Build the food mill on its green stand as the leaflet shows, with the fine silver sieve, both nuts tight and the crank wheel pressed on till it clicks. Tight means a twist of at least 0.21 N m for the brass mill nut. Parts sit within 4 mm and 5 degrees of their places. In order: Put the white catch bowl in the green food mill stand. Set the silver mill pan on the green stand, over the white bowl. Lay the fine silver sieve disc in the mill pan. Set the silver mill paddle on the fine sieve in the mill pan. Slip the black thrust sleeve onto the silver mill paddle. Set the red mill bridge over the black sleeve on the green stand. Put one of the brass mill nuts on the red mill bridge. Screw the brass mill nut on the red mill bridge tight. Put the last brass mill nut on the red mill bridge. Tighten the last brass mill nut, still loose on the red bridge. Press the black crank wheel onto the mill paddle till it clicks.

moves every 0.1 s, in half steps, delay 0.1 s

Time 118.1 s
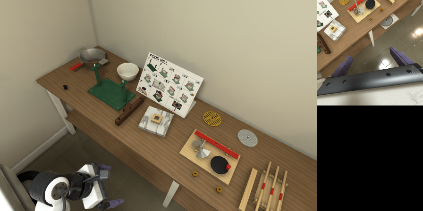C550 R482668292552581527547500412110e454689217

hold
R500496500
R500488500e500488500
R500476500e500476500
R500466500e500464500
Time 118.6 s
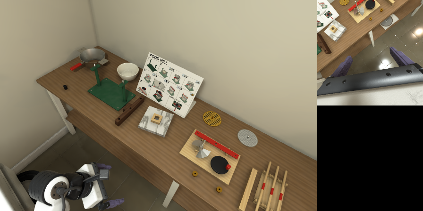C550 R482666292552581527547499412110e454688217

R500456500e500456500
R500446500e502448502
R500444500e502446502
R500446500e500448502
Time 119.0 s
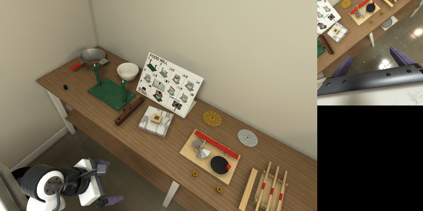C550 R482656291552581527547499412110e454679217

R500456500e500456500
R500458500e500458500
R500456500e500456500
R500458500e500458500
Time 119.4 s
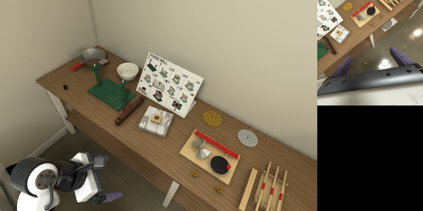C550 R482645292552581527547500412110e454667218

R500458500e500458500
R500460500e500460500
R500458500e500458500
R500458500e500458500
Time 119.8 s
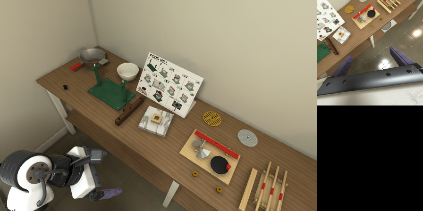C550 R482637292552581527547500412110e454658218

R500458500e500458500
R500462500e500460500
R500460500e500458500
R500456500e500456500
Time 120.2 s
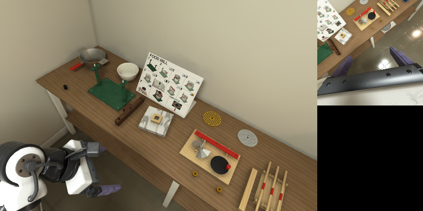C550 R482628292552581527547499412110e454650218

R500456500e500456500
R500464500e498462498
R500474500e498472496
hold
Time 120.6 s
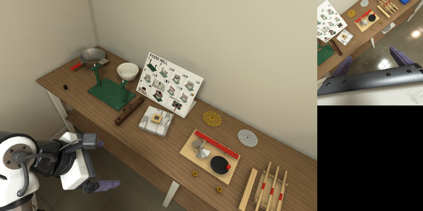C550 R482621292552581527547500412110e454642217

R500496500
hold
hold
hold
hold
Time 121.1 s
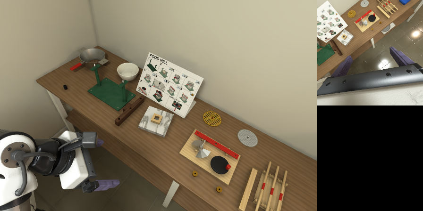C550 R482620291552581527547500412110e454641217

B501503501
B502507501
B504511502
B505515503
B507520504
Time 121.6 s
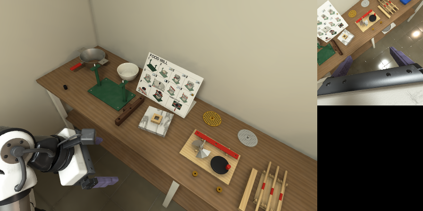C550 R481620294552581528547500412110e453641220

B508524505
B509528505
B510531506
B511534507
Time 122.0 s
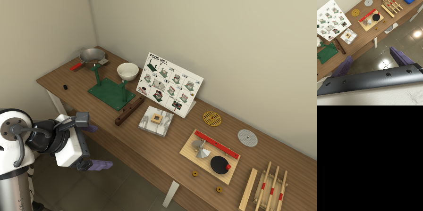C550 R475620304552581528549500413110e449641229

B512537508
B513540508
B514542508
B515544508
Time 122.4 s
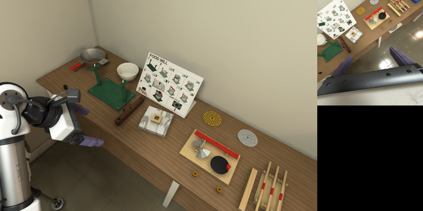C550 R465620322551581529551500414110e439641249

B515545509
B515546509
B515546509
B516547509
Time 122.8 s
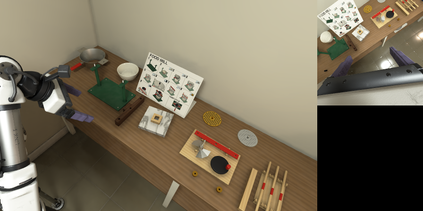C550 R455620340550581531553499415110e432641264

B516547509
B515546509
B514544509
B514543509
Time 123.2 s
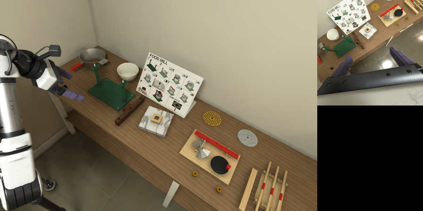C550 R442620360550581532555499416110e421641283

B514541508
B513539507
B512536507
B511534507
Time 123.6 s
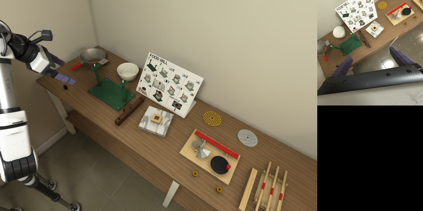C550 R431620377549581533557499418110e411641300

B510530506
B509526505
B507522504
B506519504
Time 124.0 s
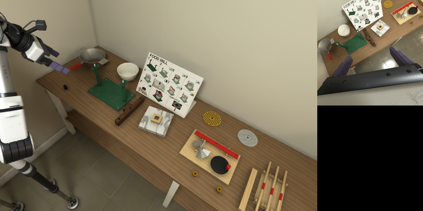C550 R421620391548581534558499419110e403641315

B505515503
B504510502
B502505501
hold
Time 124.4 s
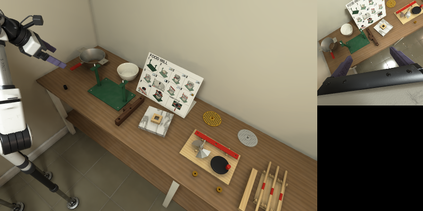C550 R417620397548581534559499419110e400641319

hold
hold
hold
hold
R506500505502500500500
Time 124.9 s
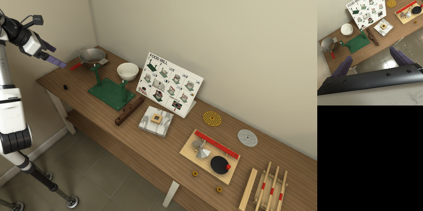C550 R417620397548581534559499419110e400641319

R520502518506500505500
R543504536513502509500
R569510558521504512500
R591518582527506516500
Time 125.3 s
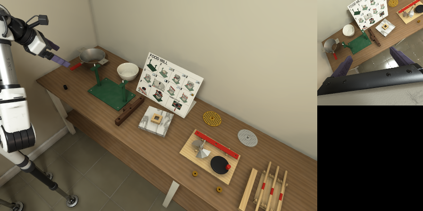C550 R423621402545581539558507419110e405644324

R613532607528510521500e561540564
R629554630528512523500e563544578
R637580653526516522500e564554590
R635608671522518522500e563560606
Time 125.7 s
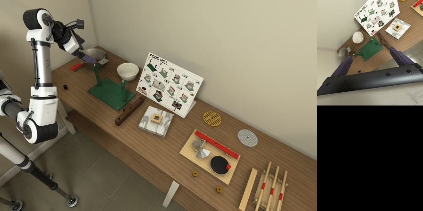C550 R446629425536578551549531419110e418653340

R626638686516520520500
R609668695509518515500e547568627
R583690694501516510500e533566625
R554704686496514504500e519568622
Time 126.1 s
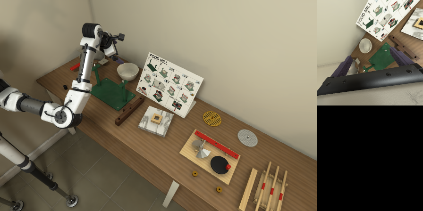C550 R471659463531578554534544417110e428666365

R527708669492510497500e508566615
R505698649491504491500e498560606
R489680624489500489500e492552594
R477654598491498489500e489544579
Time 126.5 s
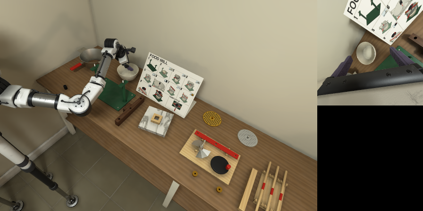C550 R475700496535581547530538412110e428678388

R473624574491496489500e486536561
R477588552495496490500e490522543
R485552531497498494500e492514525
hold
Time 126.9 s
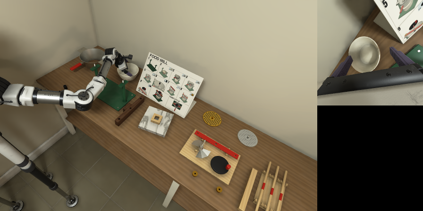C550 R470722510539581543534531411110e426682397

R498504502
hold
R500500500
R500500500500500498460
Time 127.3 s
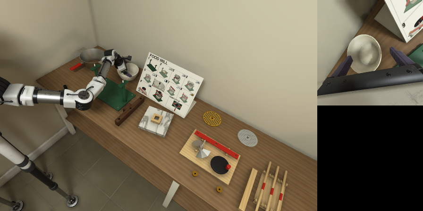C550 R470725511539581543534530411110e425683398

R504508498500500498460
R508516497500500500460
R512522495500500500460
R513522493500500500460
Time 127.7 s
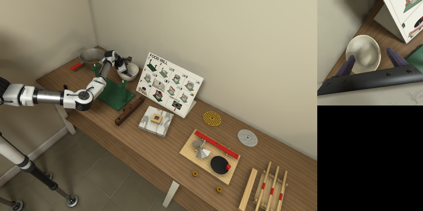C550 R471728510540581543535530411079e425685398

R513522493500500500460
R512522495500500500466
R512526495
R510528497
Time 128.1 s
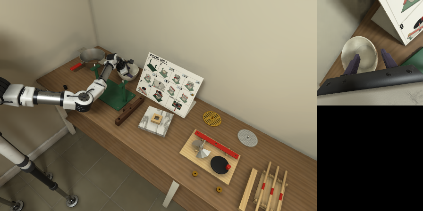C550 R473732509540581543535530411055e425686398

R510528499
R508532501
R508536503
R506538505
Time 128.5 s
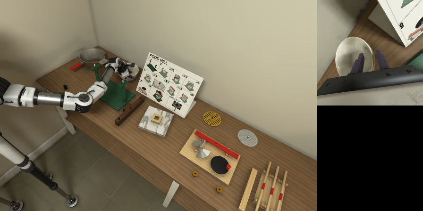C550 R475739509540581543535530411036e423690399

R506536505
R504532504
R502522502
hold
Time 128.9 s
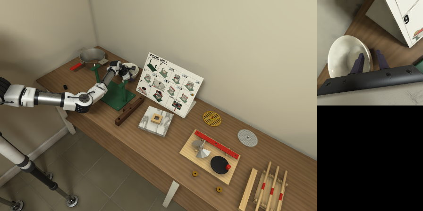C550 R476745510540581543535530411036e422692400

hold
R500498500500500500464
hold
hold
hold
